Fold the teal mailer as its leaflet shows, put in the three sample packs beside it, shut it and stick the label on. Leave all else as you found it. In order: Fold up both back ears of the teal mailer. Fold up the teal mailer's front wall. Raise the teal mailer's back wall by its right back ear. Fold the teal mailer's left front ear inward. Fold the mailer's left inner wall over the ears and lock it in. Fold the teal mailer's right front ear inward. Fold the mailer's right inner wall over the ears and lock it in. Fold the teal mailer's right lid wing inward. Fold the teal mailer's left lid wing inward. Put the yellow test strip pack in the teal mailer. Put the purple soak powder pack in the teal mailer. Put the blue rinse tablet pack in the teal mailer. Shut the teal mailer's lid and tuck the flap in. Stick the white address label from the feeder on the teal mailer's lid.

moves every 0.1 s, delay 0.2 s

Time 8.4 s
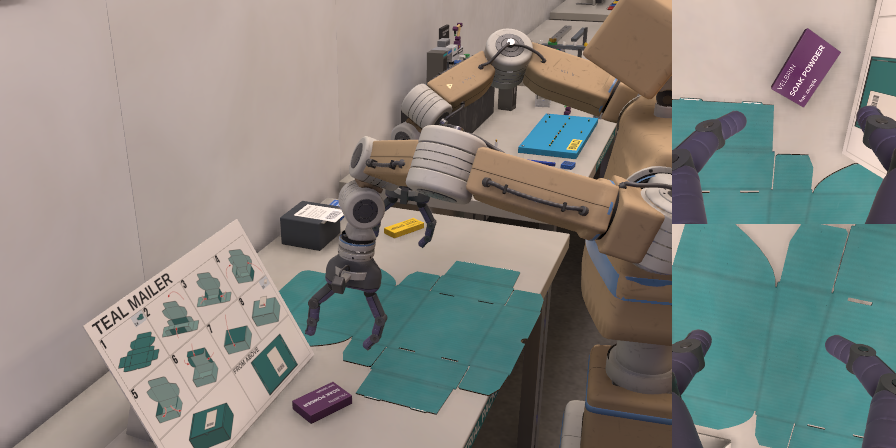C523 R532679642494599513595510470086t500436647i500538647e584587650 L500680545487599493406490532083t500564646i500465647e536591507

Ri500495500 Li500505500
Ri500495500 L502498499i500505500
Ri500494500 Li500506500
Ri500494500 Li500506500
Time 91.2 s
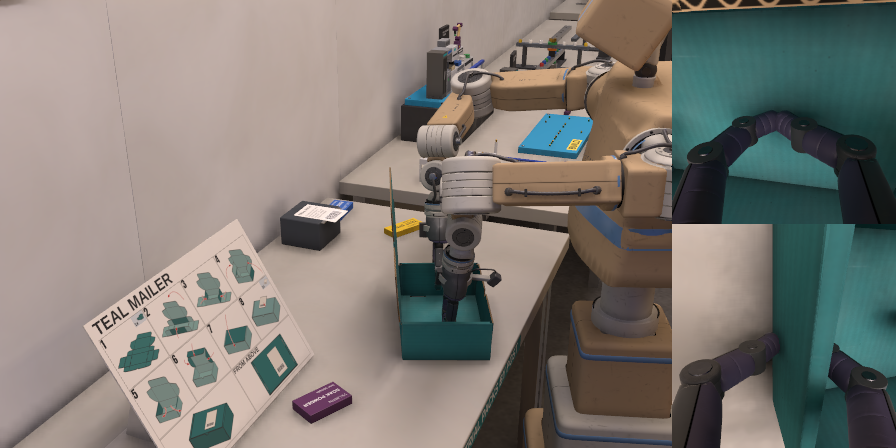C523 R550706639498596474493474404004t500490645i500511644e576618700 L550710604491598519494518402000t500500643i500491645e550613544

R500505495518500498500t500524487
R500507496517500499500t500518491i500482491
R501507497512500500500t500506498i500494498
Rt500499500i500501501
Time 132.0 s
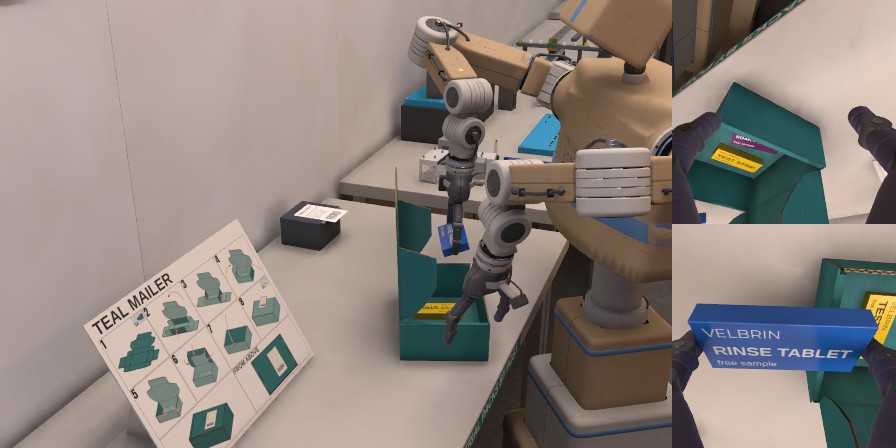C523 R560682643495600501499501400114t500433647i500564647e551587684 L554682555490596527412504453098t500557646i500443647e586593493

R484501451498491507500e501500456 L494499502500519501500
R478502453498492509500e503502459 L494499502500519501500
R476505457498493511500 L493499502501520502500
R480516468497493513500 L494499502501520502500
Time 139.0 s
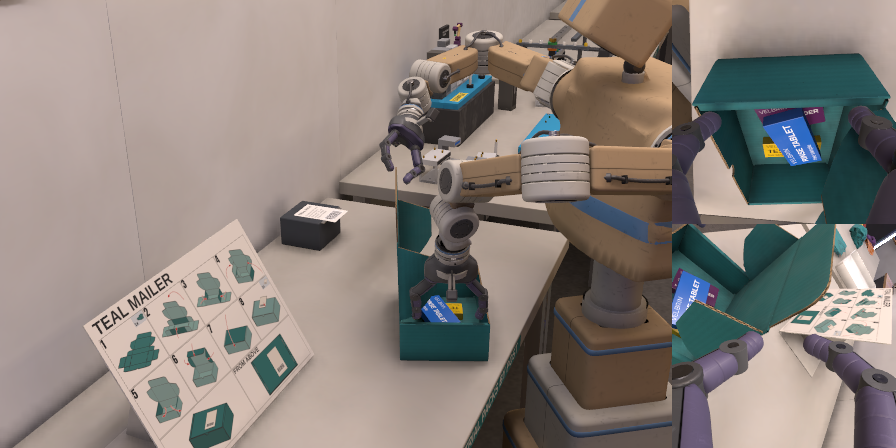C523 R529644647478543412426434487030t500476646i500523647e590604744 L547688576502595531400500508098t500557646i500443647e574596513

R502498499
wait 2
L501499498
L501499497
hold
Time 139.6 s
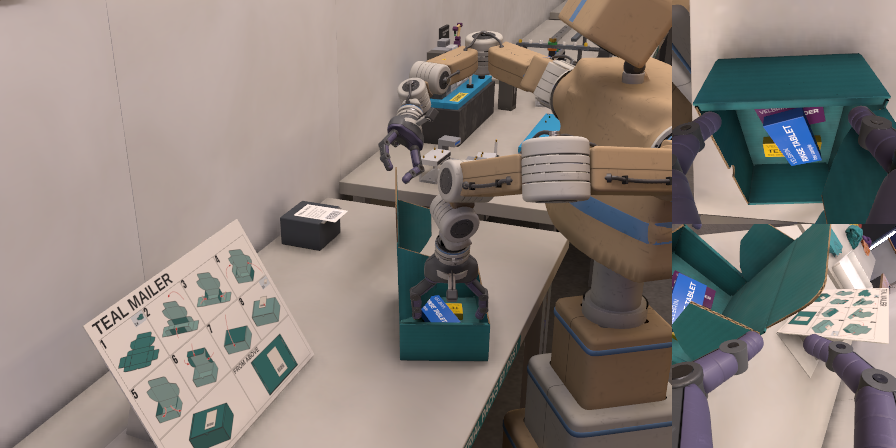C523 R529644647478542412426434487030t500476646i500523647e590604744 L547687576502595531400500508098t500557646i500443647e574596513

hold
hold
R500500491 L502503502
R499501482 L503507503t500503500i500497500
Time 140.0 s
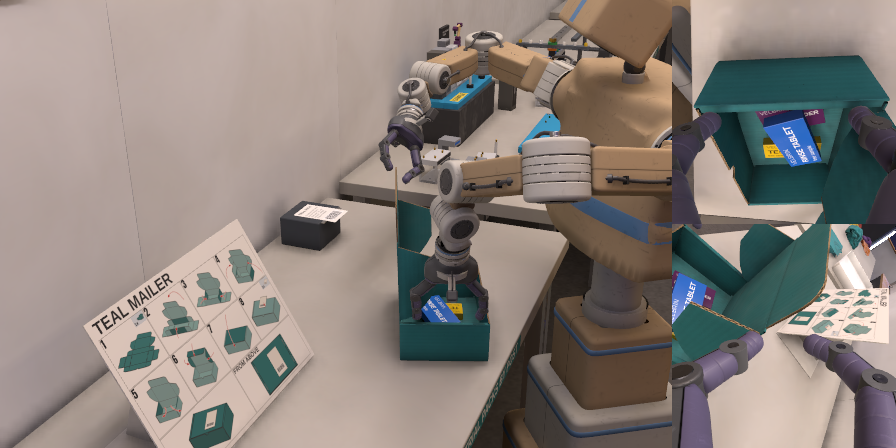C523 R529644647478542412426434487030t500476646i500523647e590604744 L547688575502595531400500508098t500557646i500443647e574596513

R498501478 L503511502
R498501478 L502512500
R498501479 L502510499i500499500
R498501480501499503500e483494490 Lt500501500
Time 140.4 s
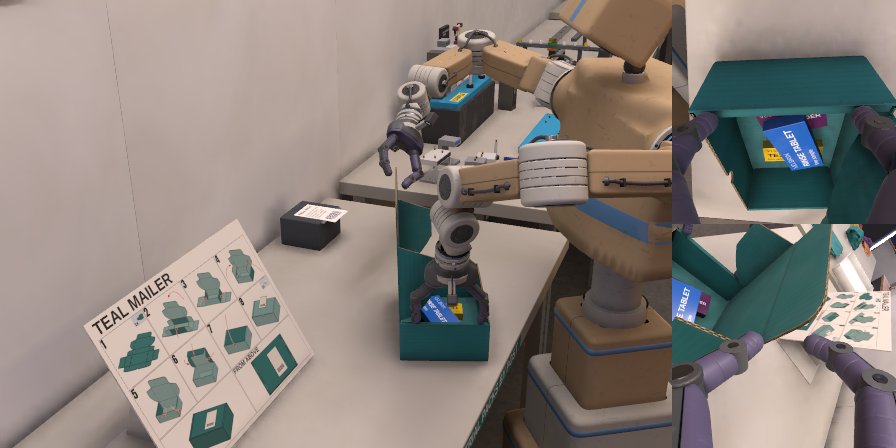C523 R528644640478542412426434487030t500476646i500523647e585603742 L547690577503595531400500508103t500560646i500441646e573598514

R499500487506491519500e489494493
R500499495510483536500e496496497
R501499499512479544500 Lt500502500
R501499500513478546500 Li500500502
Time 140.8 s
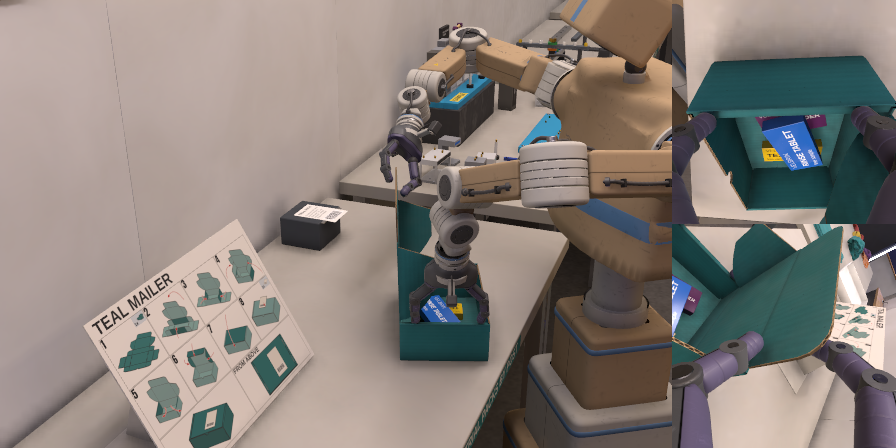C523 R527645634477543412441423478030t500476646i500523647e579601738 L547690577502595531400500507103t500559646i500440646e573598514

R501499499514477546500t500501500
R500498499512481540500 Lt500503501
R499497500503496510500 Lt500502501
R501497500494512476500t500503499 Li500501500
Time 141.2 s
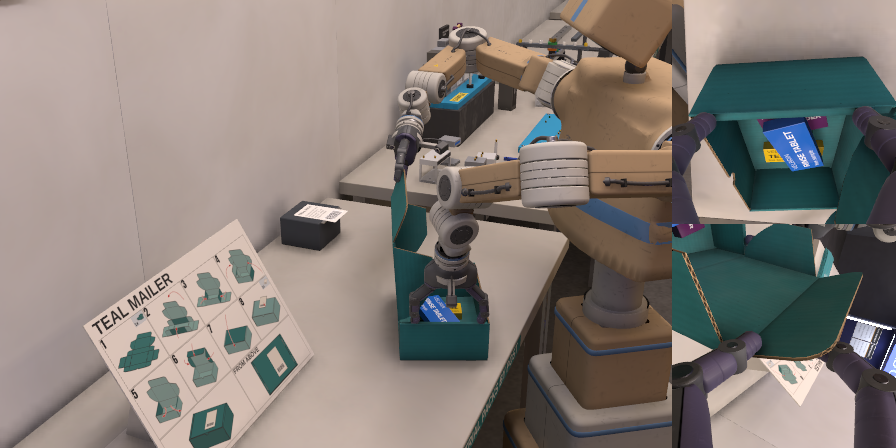C523 R528646634478542412509411455032t500474647i500523647e579601737 L547691576502595531400500507107t500562645i500439647e573598514

R502498499489520459500t500504499 Lt500496501
R502499499487522455500t500503499i500501500 Lt500495501
R501499499487522454500t500500499 Lt500494501i500500499
R501498499487522455500t500494500i500506499 Lt500494502
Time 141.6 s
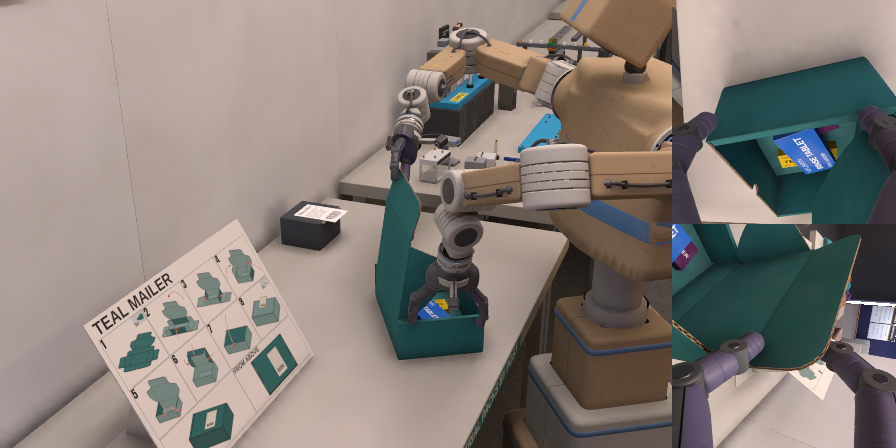C523 R527645634477542412472411464029t500477646i500523647e579602738 L547691577499595531400497507108t500565645i500440647e573599513

R501499499489519463500t500482500i500519499 Lt500493502
R501499499491516468500t500483500i500519499 Lt500492502
R501499499492514472500t500488500i500512500
R501497499491512475500i500504500e500499500 Lt500491502
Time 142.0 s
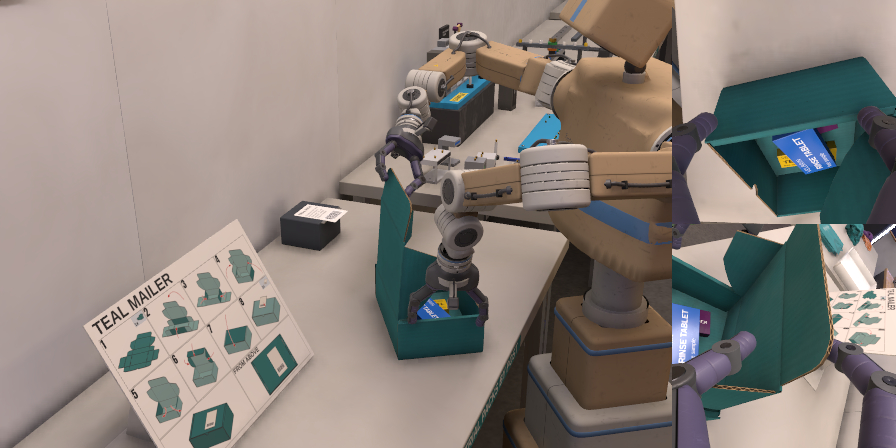C523 R527645634477543412419442493051t500466646i500534646e579603738 L546691577499595532400496507108t500564645i500440646e573599513

R502487496489508482500 Lt500491502
R502476493487505491500 Lt500490502
R503471492486503495500
R501472492485502496500 Lt500489502
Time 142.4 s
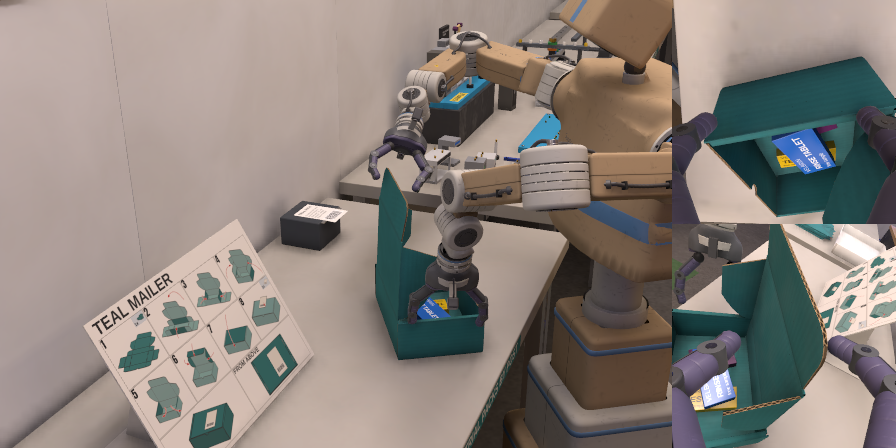C523 R527642633477538410405472512066t500459646i500541646e579603738 L546691577499595532400496507107t500564646i500440646e573599513

R492477490486502496500
R482484489486502497500 Lt500488502
R474491487487502497500
R472495489489501498500 Lt500487502
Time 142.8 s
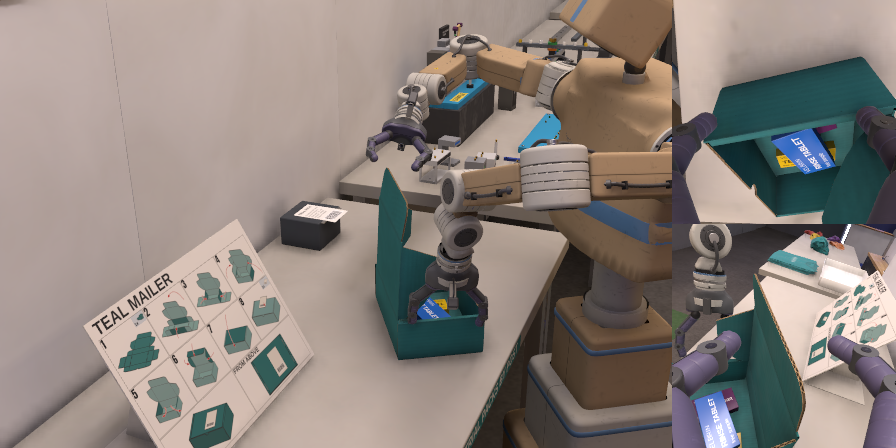C523 R524631628476518405404483521066t500459646i500541646e578606737 L546691577499595532400496507106t500563646i500440646e573599513

R482497493494501499500
R495498497 Lt500487502
hold
R502499499 Lt500487502
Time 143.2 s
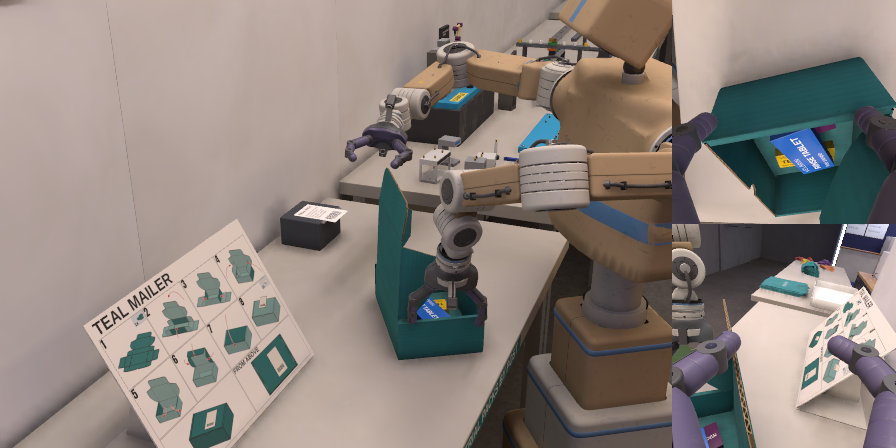C523 R515629625475509404404488524066t500459646i500541646e572609733 L546691577499595532400496507105t500562646i500440646e573599513

hold
Lt500486502
R501499498
R501499497 Lt500486502
R502498497
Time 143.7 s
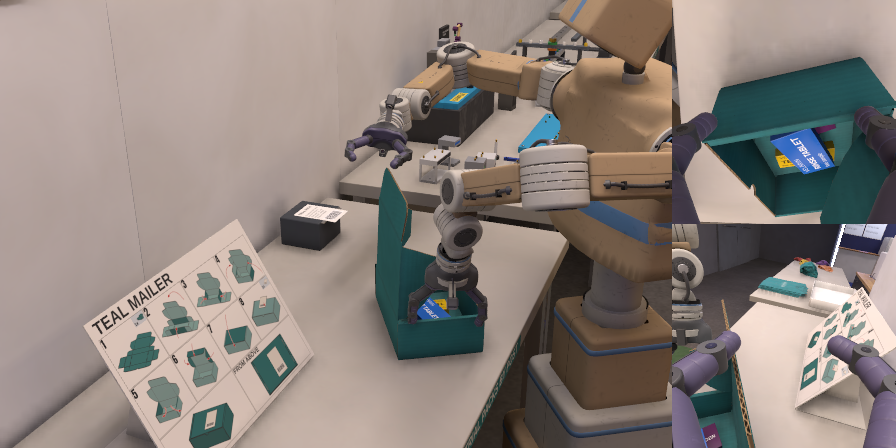C523 R516630625475509404404488524066t500459646i500541646e572609733 L546691577499595532400496507105t500562646i500440646e574599513

R502498498 Lt500485502
hold
hold
R497499499e495497496 L504497502499497496500
R493499499499499500500 L503490505499493496500
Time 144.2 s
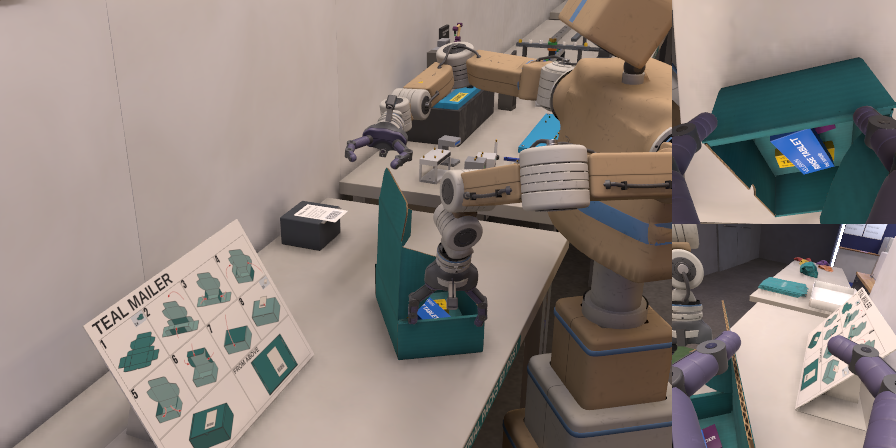C523 R516629625475509404404488524066t500459646i500541646e572609733 L546691577499595532400496507104t500561646i500440646e574599513

R491498499 L501492510500489497500
R491498500 L501499512500486498500t500507499
R492498499 L502507509500490499500t500512498
R492498499501499500500 L502511504t500511498
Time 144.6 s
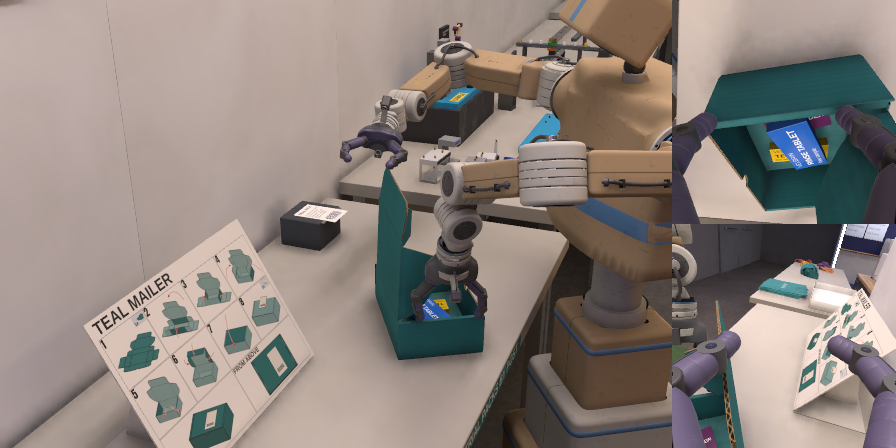C523 R513630624476508403403488523066t500459646i500541646e570608731 L546689579498595531400499497091t500547648i500440646e573598514

L501511501t500509499
R498499499500500500500
Lt500506500i500500502
Lt500506500
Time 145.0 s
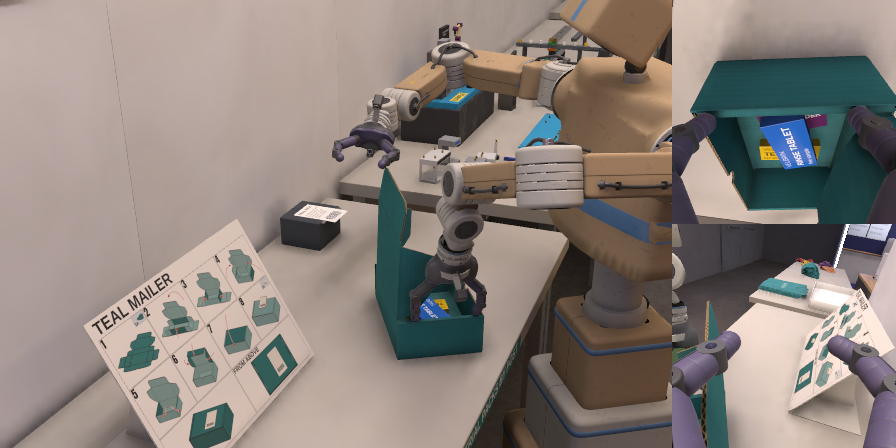C523 R510629624477509403403488522066t500459646i500541646e568608729 L546690581496595531401500488101t500557646i500440645e572600516

Lt500507500
Lt500508500
Lt500508499
R501499501 L502510501t500507499i500501502
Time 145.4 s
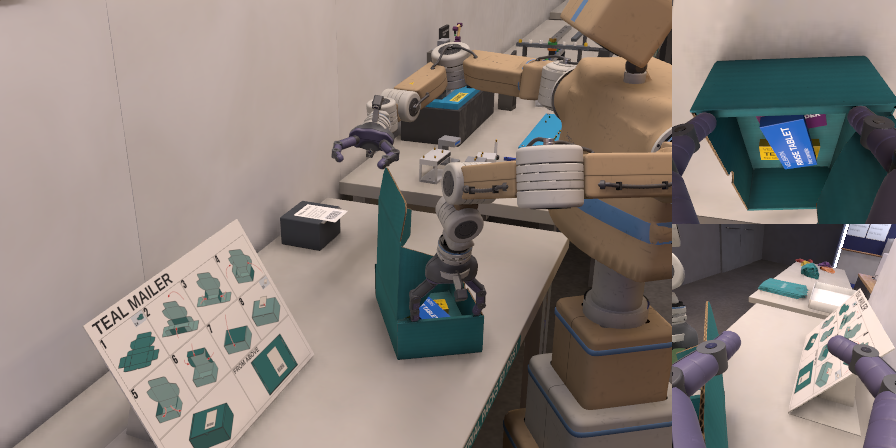C523 R509629624477509403403488522066t500459646i500541646e568608729 L546690581496595531401500488101t500557646i500440646e572600516

hold
hold
hold
hold
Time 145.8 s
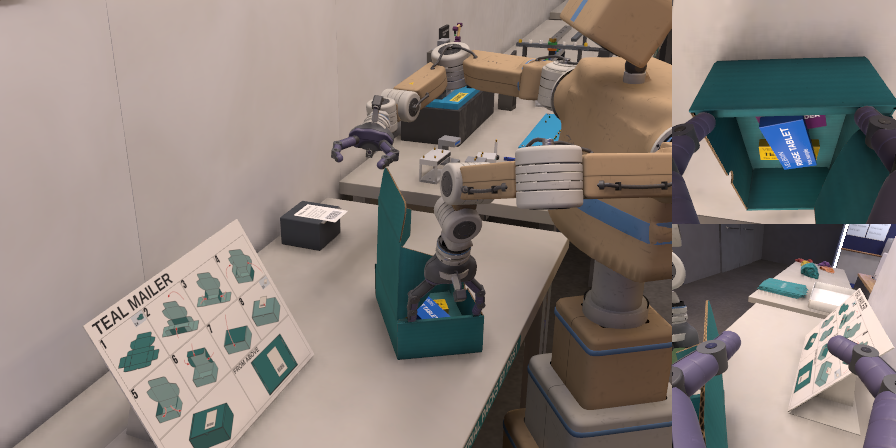C523 R509629624477509403403488522066t500459646i500541646e568608729 L546690581497595531401501488107t500562646i500439646e572600516

R501507500 Lt500503500i500502502
R502514501 Lt500502500
R506513501500501499500
R511509501
R515508501500500499500 Lt500497501i500505501
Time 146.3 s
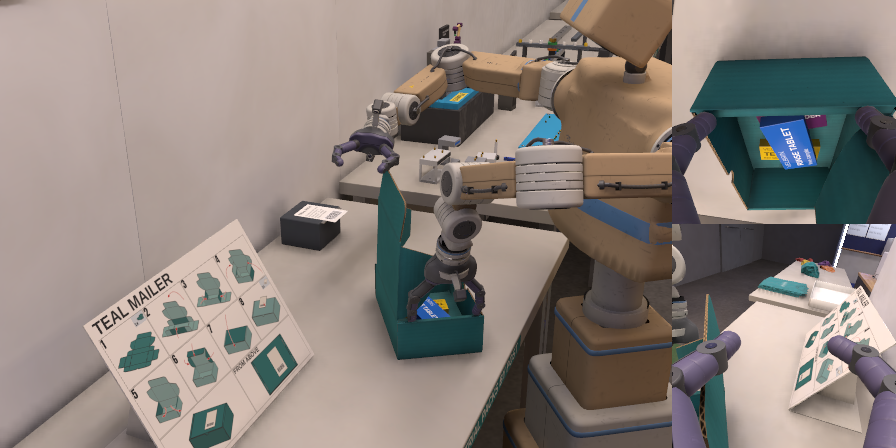C523 R509632625477509403403488522066t500459646i500541646e568610729 L546690581497595531401501488107t500562646i500439647e572600516

R514509501500500499500 Lt500493501i500510501
R509508501 Lt500488502i500516502
hold
Lt500491501i500512502
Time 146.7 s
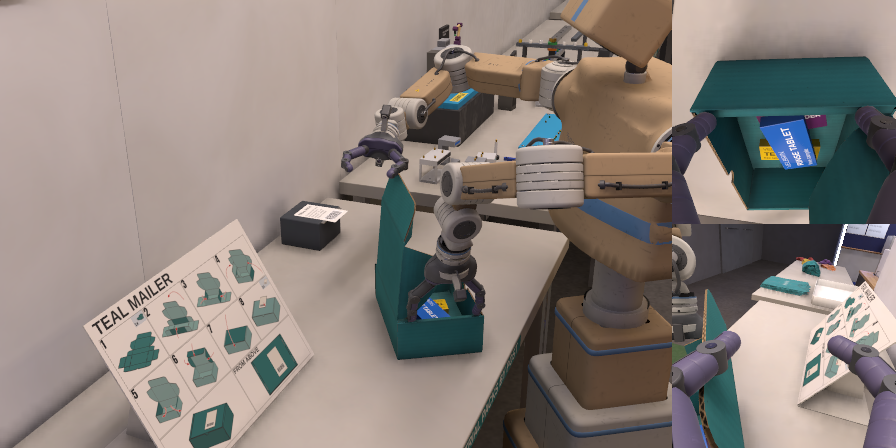C523 R515635625476509403403491523066t500458646i500541646e571611732 L546690581497595531401501488107t500562646i500439646e572600516

Lt500493501i500509502
R502506500500500501500 Lt500495501i500506502
R510517501499500499500 Lt500496501i500505502
R519531502499501495500e504511502
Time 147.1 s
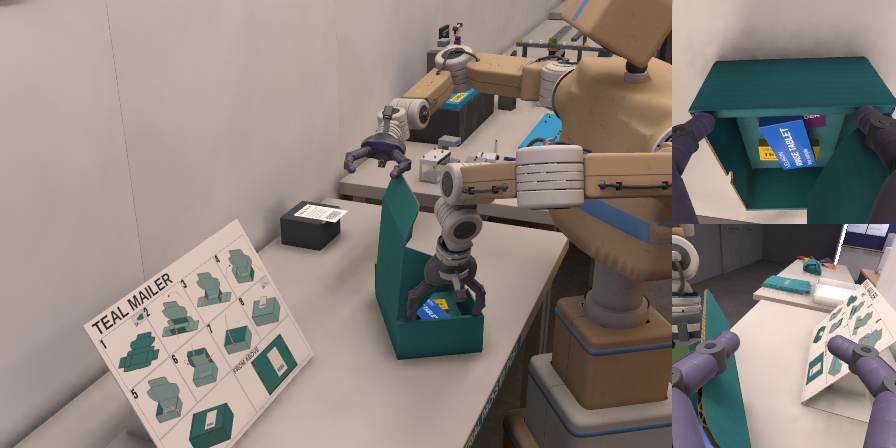C523 R515636625477509403403492523067t500458646i500541646e571611732 L546690581497595531401500488107t500562646i500439646e572600516

R520542502498502491500e503516501 Lt500497501i500504502
R516541502497501491500e500518498
R510527501498501494500 Li500503501
R504511500499500498500
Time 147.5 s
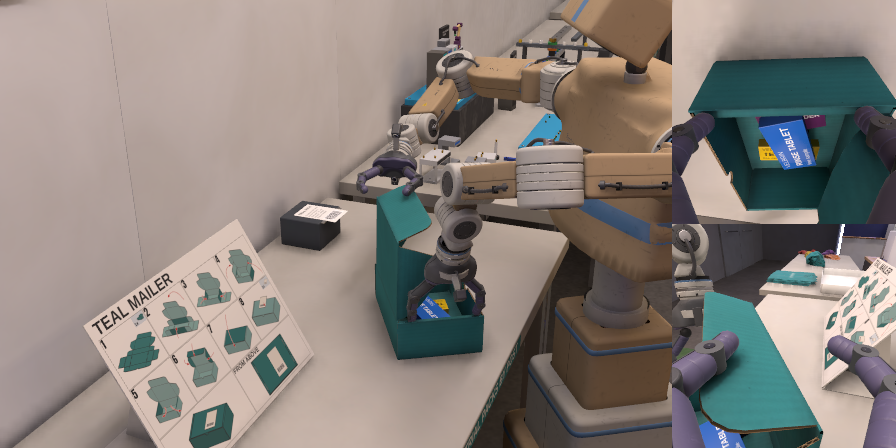C523 R522648626476509403403503524067t500457646i500541646e573615733 L546690581497595531401500488107t500562646i500438646e572600516

Rt500502500 Lt500498500
R501501499
R503503499t500506500i500495500
R515514500503501498500t500505500 Lt500498501i500503502
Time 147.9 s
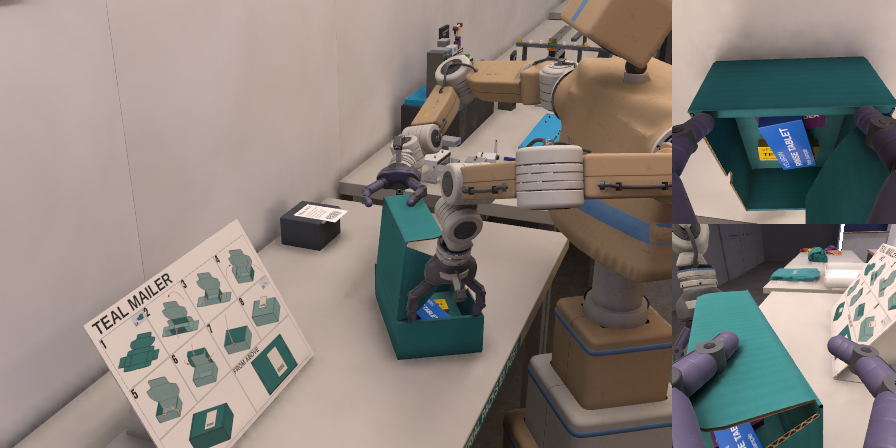C523 R523652627477509403403507524067t500457646i500541646e572618733 L546690581496595531401500488107t500562645i500438645e572600516

R527525501505501496500t500505500i500495500
R532526501509499501500t500501500i500499500
R529521500511498509500t500507499i500490499
R522515499511497514500t500516497i500478495
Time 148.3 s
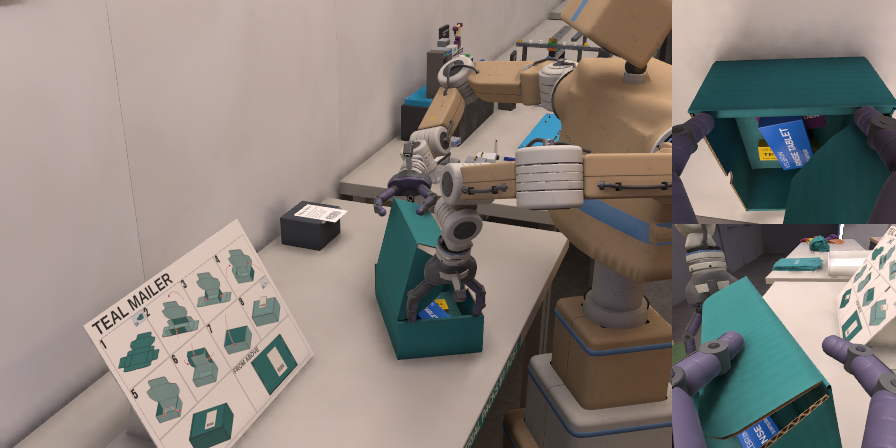C523 R532660627477515404403507525059t500461646i500537646e576619735 L546690581497595531401500488107t500562645i500438645e572600516

R515511498510496516500t500525494i500467490
R512509499510495518500t500524493i500470489
R511508499509495517500t500498502i500510504
R512506499508495517500t500492503i500515505
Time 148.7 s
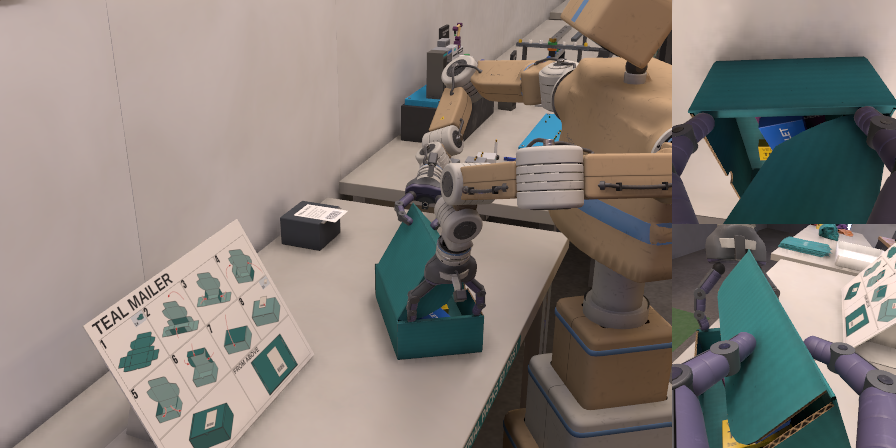C523 R539665627477522405403486520030t500473644i500520643e577619736 L546690581497595531401500488107t500562645i500438645e572600516

R513506498509495517500t500490504i500518505e499498499
R511508498509495517500t500494502i500512502e499500499
R511508497508495517500e500504499
R511511498508495516500t500499500i500502500e501506500
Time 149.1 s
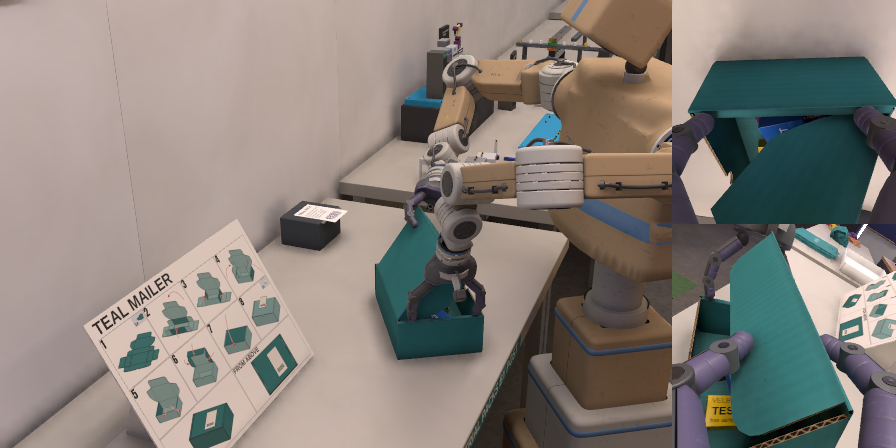C523 R544668627478528407410457509052t500467647i500535648e578619737 L546690581497595531401500488107t500562645i500438645e572600516

R510512498509494516500t500507498i500491498
R509513498509494516500t500516495i500477494
R510515497509494515500t500524492i500464488
R511517497509494515500t500523492i500465488
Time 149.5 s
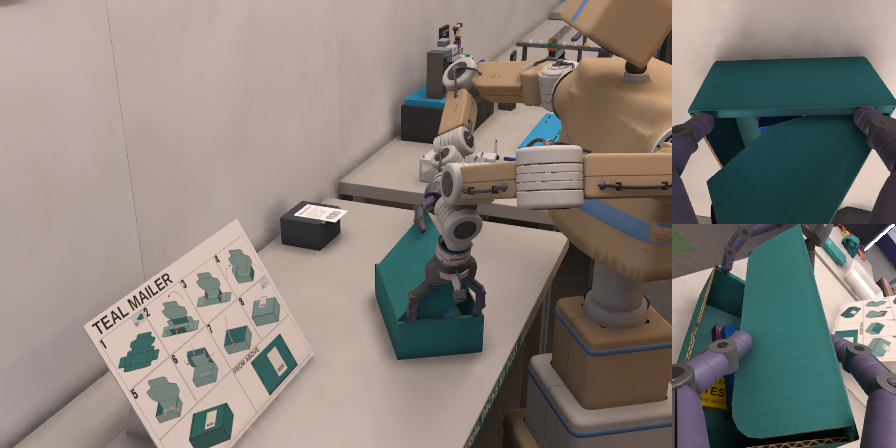C523 R548673626478533408421438497051t500468647i500536647e578620737 L546690581497595531401500488107t500562645i500438645e572600516

R512519496510493514500t500509497i500483495
R514520497508495508500t500497501i500503501
R515520498505499501500t500491502i500512503
R513513500501503493500t500491502i500514503e504511500
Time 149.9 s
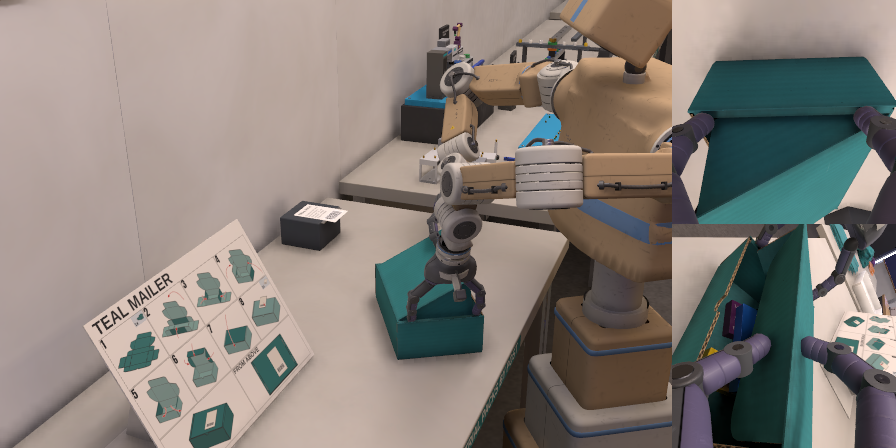C523 R552681626478540411437425482020t500482643i500518643e577623735 L546690581497595531401500488107t500562645i500438645e572600516

R510507501497506488500t500493501e506508502
R508510502497506488500
R507516502498505491500
R505525501499502496500
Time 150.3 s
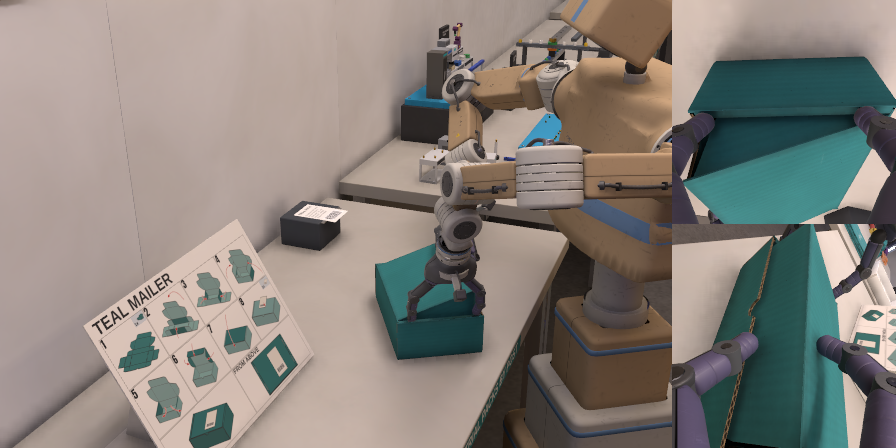C523 R557687626478542412427433486047t500471645i500535646e578627735 L546690581497595531401500488107t500562645i500438645e572600516

R503529500500499501500i500498499
R501519500i500497499
hold
Ri500496500
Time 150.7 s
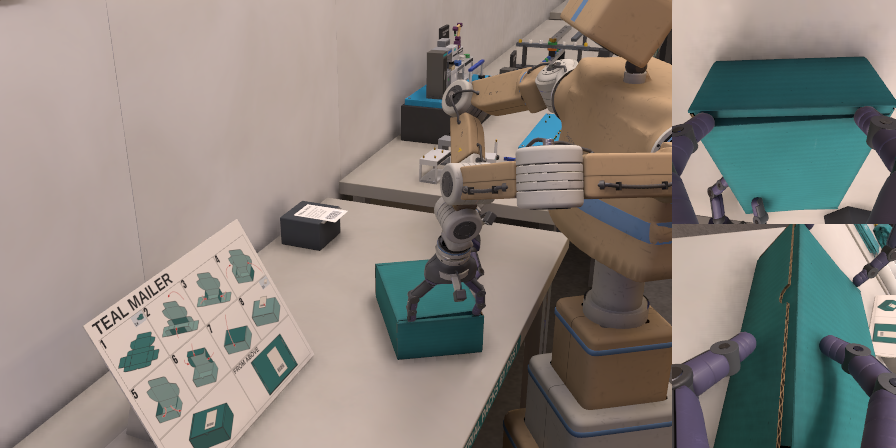C523 R559697626479542412426435487048t500471645i500535646e577633732 L546690581497595531401500488107t500562645i500438645e572600516

hold
R501497500t500495500i500499500 L503508501
R501486499t500494501i500501501 L503499501
R500472499 L503488501
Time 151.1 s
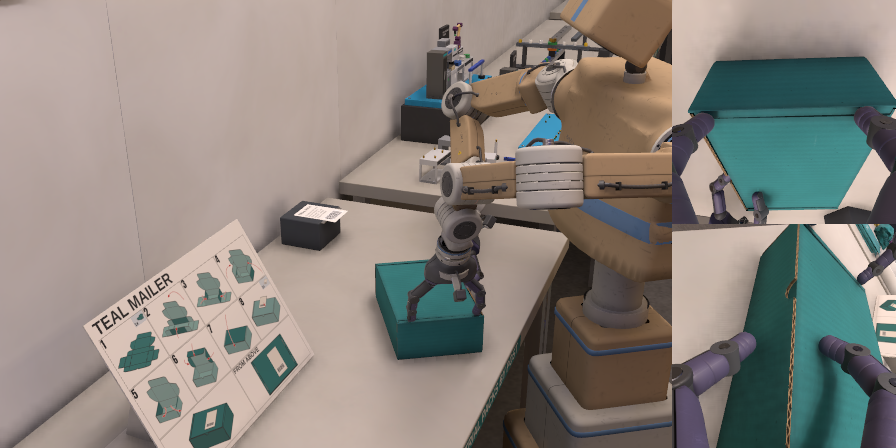C523 R558697626479542412425435487047t500470645i500534646e577633732 L546690581497595531401500488107t500562645i500438645e572600516

R501463499 L502477501
R503464499 L502472499t500501500i500499500
R502477499t500499500 L502481498t500501500i500499500
R501490499
